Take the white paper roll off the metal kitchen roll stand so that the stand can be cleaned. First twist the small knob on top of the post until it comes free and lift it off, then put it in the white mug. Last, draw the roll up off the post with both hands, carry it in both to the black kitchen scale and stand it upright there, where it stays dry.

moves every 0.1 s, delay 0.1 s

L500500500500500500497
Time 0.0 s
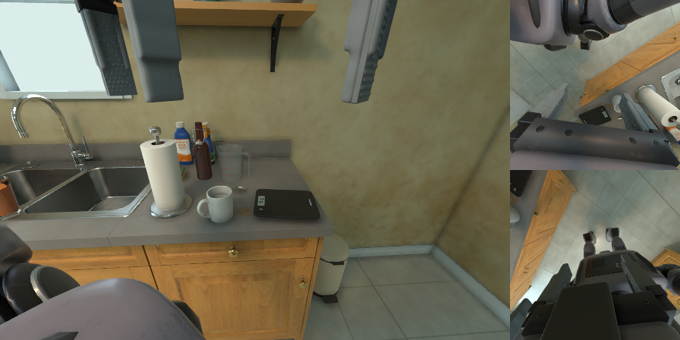C525 R527502278500600500574500433094e550474215 L472503302499600499426500567094e411482286

L496501507500498500500
L490504517501495500492e494504501
L483507530502491499500e490508502
L477509540502487499487e488511507
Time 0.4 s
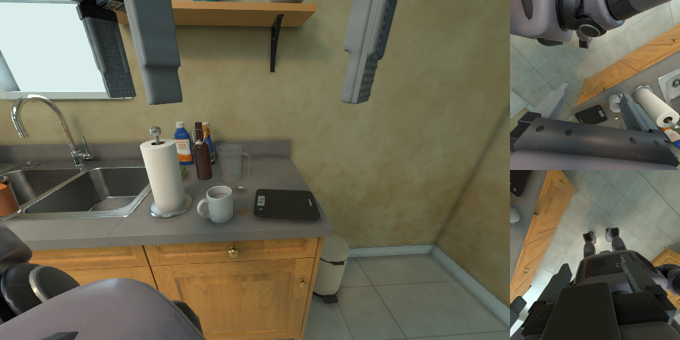C525 R527502278500600500574500433094e550474215 L469504307500600500422499563086e410483287

L473511548502485499500e488514512
L471512551503484499494e489514514
L470512552503483500500e490514514
L470511552503483500494e493512514
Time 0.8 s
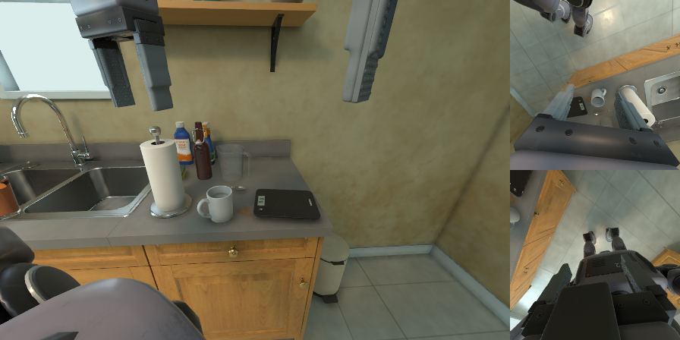C525 R527502278500600500574500433094e550474215 L458509328501600503410499544075e405489291

L470512552504484500500e496511514
L470512552504484499495e498509514
L471512552503483499500
L470512552503483500494
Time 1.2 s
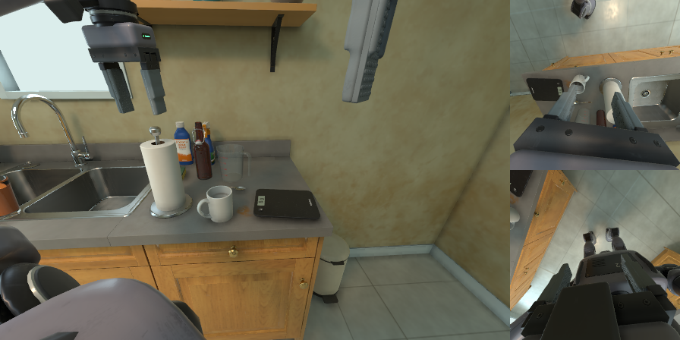C525 R527502278500600500574500433094e550474215 L445514350501600507402499521064e403493298

L471512553504484500500
L471512553504484500497
L473514551504484500500
L477516549504484500500
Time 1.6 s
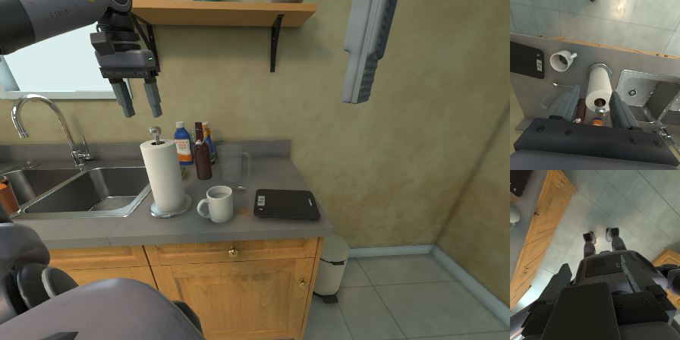C525 R527502278500600500574500433094e550474215 L433520373499599511400499496055e406496306

L483515540503487500500
L490513529502491500500
L495508517502495500500
hold
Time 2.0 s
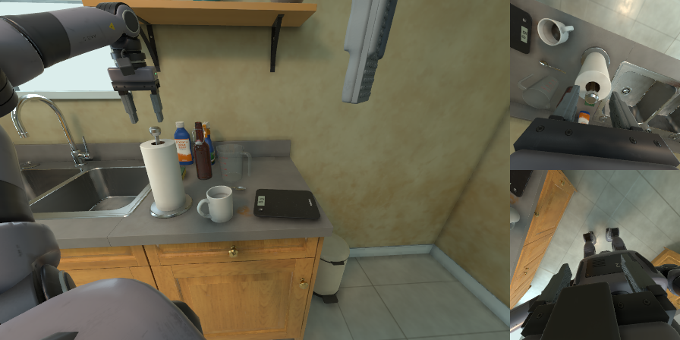C525 R527502278500600500574500433094e550474215 L426526388497599513402500480055e412497314

L500500501
hold
L500500501500500500495
L500503505499499500500
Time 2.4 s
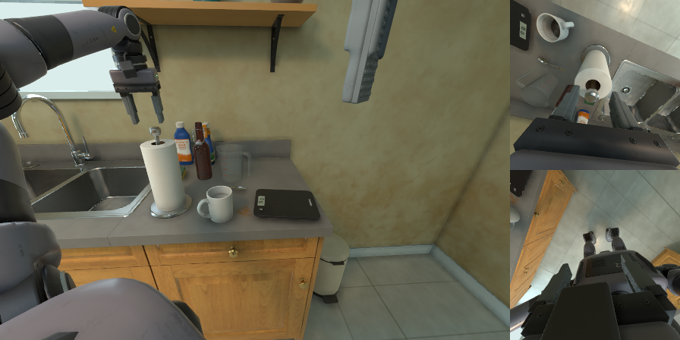C525 R527502278500600500574500433094e550474215 L426527389497599514402500479055e412498315

L500508511498499499491
L499515515496498499500
L498519516495497499500
L499519512495498499500
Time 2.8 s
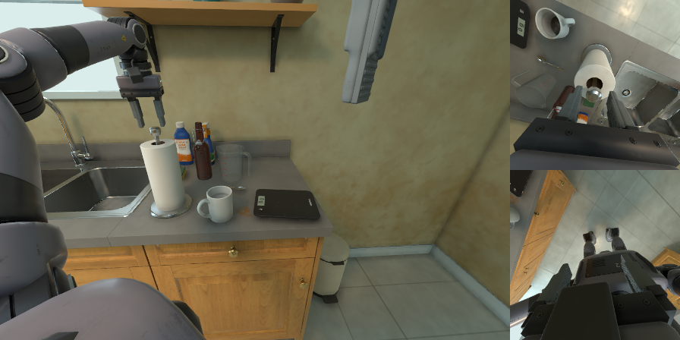C525 R527502278500600500574500433094e550474215 L426531393497599510403500476046e416499319

L499518505496499498500
L499513501498499499500
hold
hold
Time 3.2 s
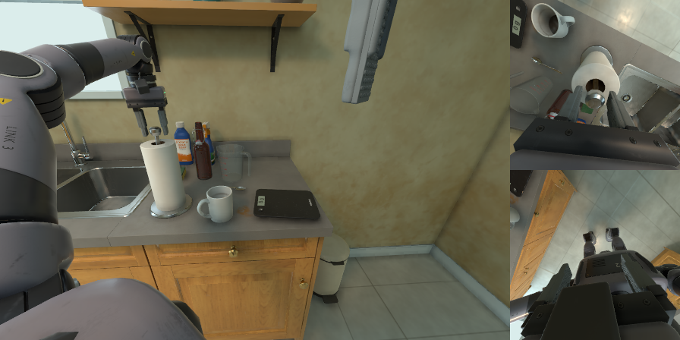C525 R527502278500600500574500433094e550474215 L425538395499600505403500474046e419502324

hold
hold
L500500500500500500482
hold
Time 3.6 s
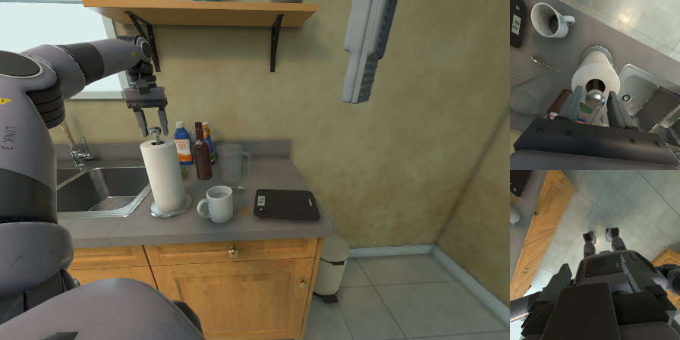C525 R527502278500600500574500433094e550474215 L425538395499600505403500474046e419502324

hold
hold
hold
hold
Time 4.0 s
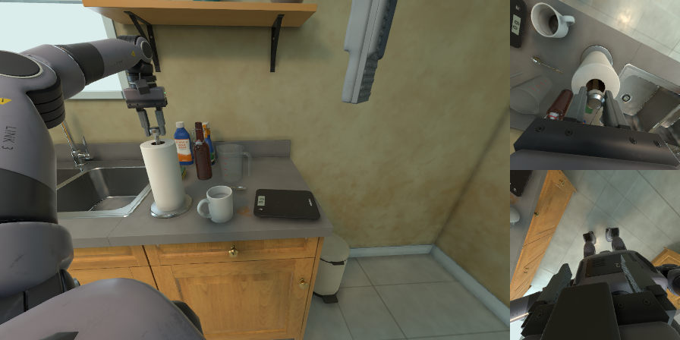C525 R527502278500600500574500433094e550474215 L425538395499600505403500474031e419502324

L501500500500496499500
L501500500500482499500
L501500500500467498500
L501500500500454497500
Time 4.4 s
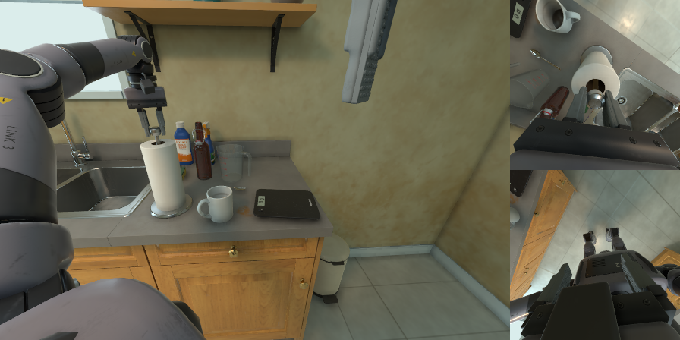C525 R527502278500600500574500433094e550474215 L425538395498600505410500457031e419502324

L501500500501445496500
L501499501501441495500
L500499501501441495500
L500499501502441496500
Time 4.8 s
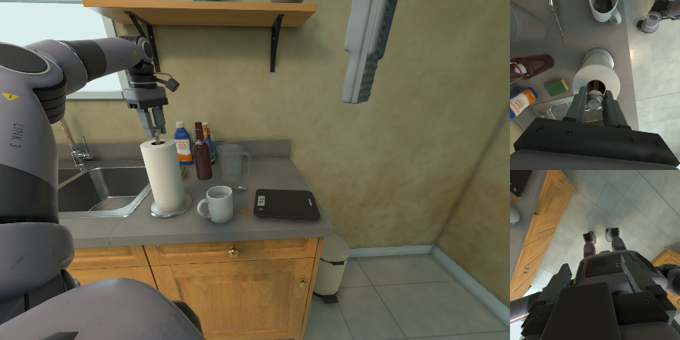C525 R527502278500600500574500433094e550474215 L425538395499600503470503405031e421500323

L500499501502441497500
L500499501502441496500
L500499501502440496500
L500499500501440497500
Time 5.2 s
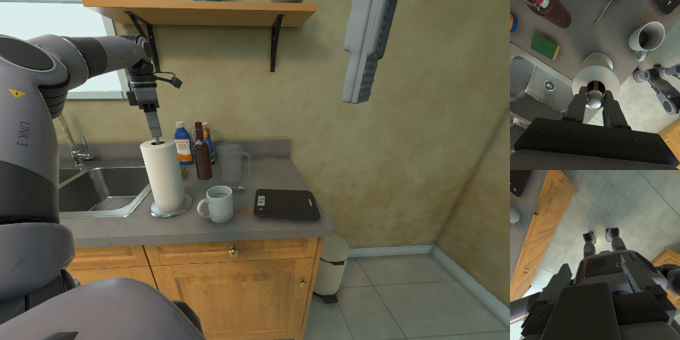C525 R527502278500600500574500433094e550474215 L425537395499600504555504416031e423499323

L500499500501441497500
L500499500501441497500
L500499500501441497500
L501499500500441497500
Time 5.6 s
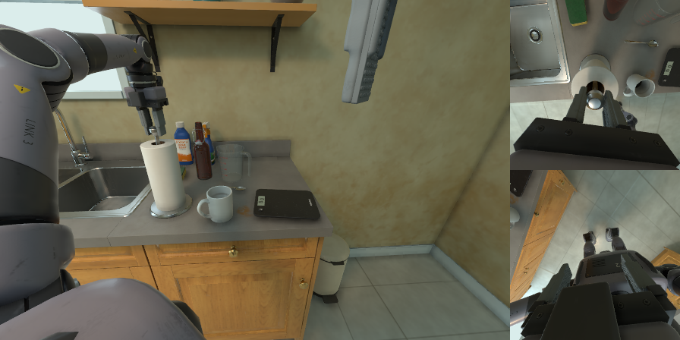C525 R527502278500600500574500433094e550474215 L425537395499600505600501490031e424496322

L501500500500441496500
L501500500501441496500
L502500500501441496500
L502500500501441495500
